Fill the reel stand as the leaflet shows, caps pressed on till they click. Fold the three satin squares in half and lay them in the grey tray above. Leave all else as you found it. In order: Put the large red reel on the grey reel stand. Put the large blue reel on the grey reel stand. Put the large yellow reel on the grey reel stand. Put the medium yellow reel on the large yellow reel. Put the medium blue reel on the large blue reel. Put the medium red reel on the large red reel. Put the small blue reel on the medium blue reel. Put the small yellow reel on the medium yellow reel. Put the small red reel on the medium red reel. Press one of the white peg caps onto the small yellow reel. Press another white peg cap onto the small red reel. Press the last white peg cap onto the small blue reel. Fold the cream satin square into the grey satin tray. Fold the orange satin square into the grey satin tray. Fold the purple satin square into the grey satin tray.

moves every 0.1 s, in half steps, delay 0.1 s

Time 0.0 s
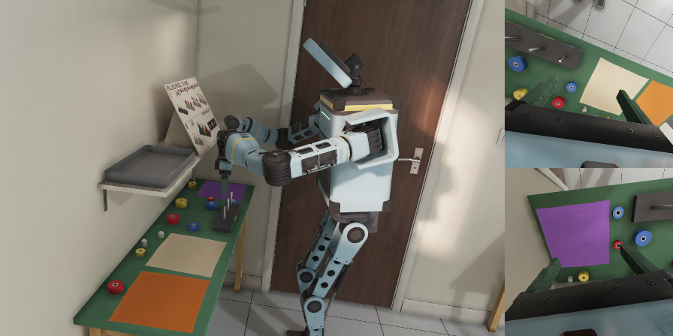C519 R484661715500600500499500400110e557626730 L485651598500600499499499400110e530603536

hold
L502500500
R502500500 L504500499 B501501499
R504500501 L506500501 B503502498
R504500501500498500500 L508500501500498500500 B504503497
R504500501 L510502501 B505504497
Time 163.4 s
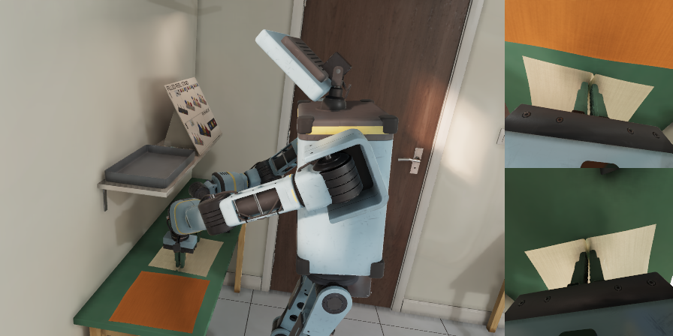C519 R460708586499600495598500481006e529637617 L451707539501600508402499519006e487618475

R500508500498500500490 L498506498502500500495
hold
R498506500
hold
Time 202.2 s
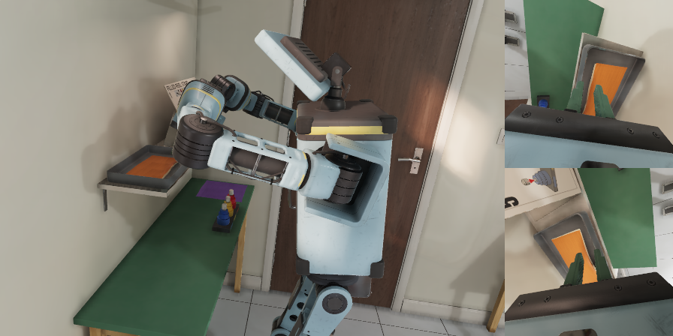C519 R458596570460592505586539468024e511568633 L451595522460592506409460511024e474560444

R569502490487530508500e518488515 L570502481501498504500
R555510492487528506500e516490514 L556510486503496504500
R540518494486528502503 L541518490504496501503
R519530495484528502500 L521530493504496501500
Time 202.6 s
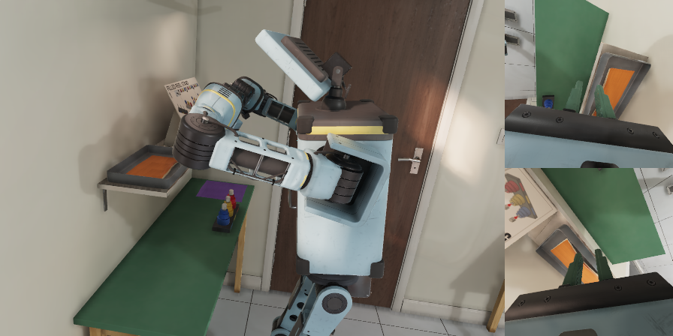C519 R472596568456590506575540447027e515566636 L465596518457590507411456508027e475559440

R506536497484528502500 L509536495504496501500
R500538498484528502500 L505538495506496499500
R500538498484528502500 L505536495506496501500
R502536498484528504500 L505536495506496501500
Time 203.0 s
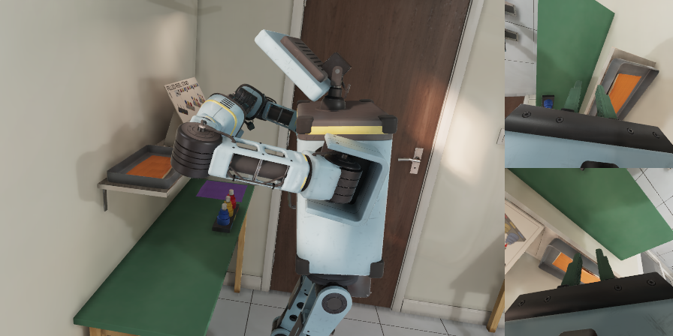C519 R473604567456589505560534428027e515571637 L467603517456589509411455504027e475563438

R502536498484528504504 L505536495506496501504
R502538500482528503500 L505538495506496501500
R502538500482528503500 L505538495506494501503
R502536498484528504500 L508538497
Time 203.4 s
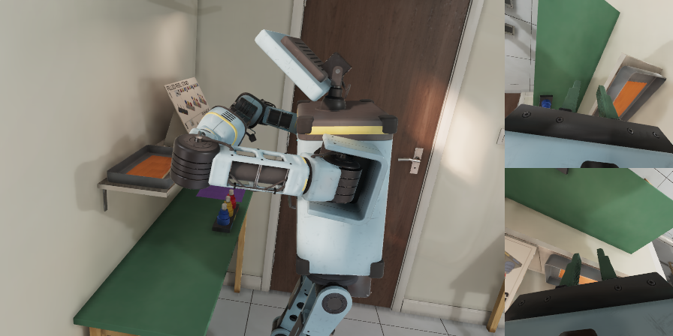C519 R474613567454589503540524411031e516578638 L469612516454588512411454498032e474570435

R502536498484528504500 L506538497504496501500
R502538498484526502500 L505538495506496501500
R500538500484528502503 L505536495506494501500
R500536500484528504500e504522501 L505538495506496501500
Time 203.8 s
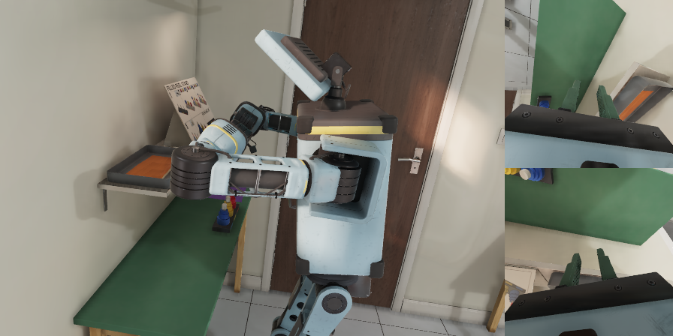C519 R474620566453588503522515404033e517583639 L470619515453587514412454494032e474574434

R502538498484528504500e504522501 L505538495506496501503
R502538498484528502500 L507538495506496501500
R502536498484526502500 L505536495506496501500
R502538500484526502500 L505538495506496501500
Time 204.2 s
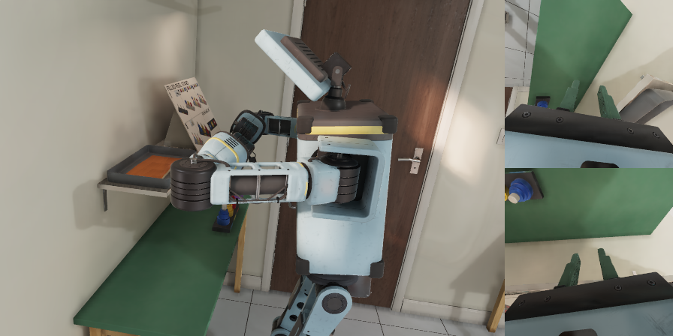C519 R474628566451587503501504400034e518588639 L471628514452586517412453489035e475580432

R500536500484528502504 L504538497506494501500e503520491
R498536500484528502500 L504536499506494501500
R496536499482528501500 L502536500508496499503
R496538501482528501500 L502536500508496499500
